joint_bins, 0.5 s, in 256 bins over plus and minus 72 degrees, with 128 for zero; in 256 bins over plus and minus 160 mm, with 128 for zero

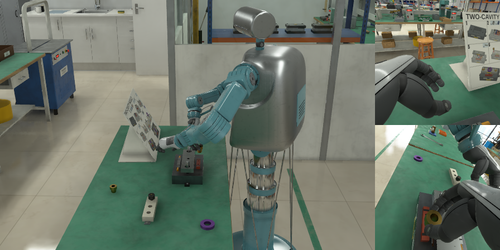R joints 53 4 -80 90 70 -60 -6, 274 148 128, -31 1 -95, 4 100 0, 25, tips 15 27 124, 24 66 125, 7 67 125. L joints -14 76 -29 129 -15 -32 136, 374 269 147, 30 -62 -73, -90 -44 0, 29, tips 15 -25 124, 23 -68 125, 7 -69 125. Torso joints 380. Base. Camera -476 1826 983, 40 -83 -38, -90 -43 -1

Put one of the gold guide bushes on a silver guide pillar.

133 134 137 121 137 126 120 28 128 128 128 128 128 128 128 128 128 128 128 128 128 128 128 128 76 128 128 128 128 128 128 128 128 128 128 128 128 128
